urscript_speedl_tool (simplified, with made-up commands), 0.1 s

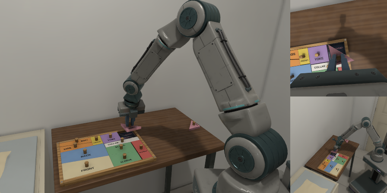R -63 469 865, -10 95 31, 94 0 33, 14. Base. Camera 554, 1 36 93, 100 -2 0

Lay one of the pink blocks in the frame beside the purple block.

speedl(in_tool([-0.026, -0.033, 0.069, -0.07, 0.00, 0.15]), a=5)
rq_move(255)
set_base([-0.001, 0.000, 0.01])
